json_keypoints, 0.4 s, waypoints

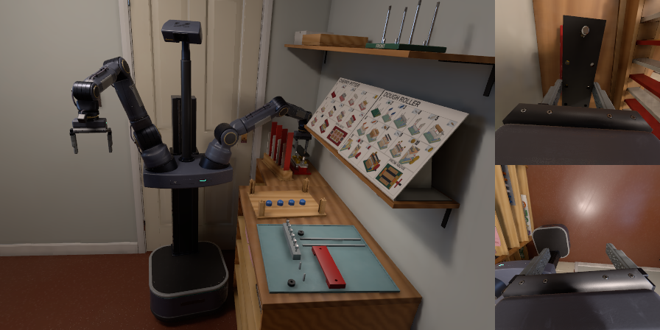R 362 -398 350, 0 0 -100, 0 -100 0, 110. L -129 761 140, 0 0 -100, -17 -99 0, 58. Base. Camera 1605 -180 772, -88 29 -37, 29 95 7
{"right": {"points": [362.5, -398.1, 470.0, 362.4, -333.2, 349.9, 362.3, -463.2, 350.0]}, "left": {"points": [-128.9, 760.7, 260.1, -135.8, 722.7, 140.0, -122.6, 799.4, 140.2]}, "base": [0.0, 0.0, 0.000]}

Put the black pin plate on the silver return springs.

{"right": {"points": [362.6, -398.4, 469.9, 362.5, -333.3, 349.9, 362.4, -463.3, 349.8]}, "left": {"points": [-128.8, 760.5, 255.6, -136.9, 715.2, 135.5, -121.2, 806.7, 135.8]}}
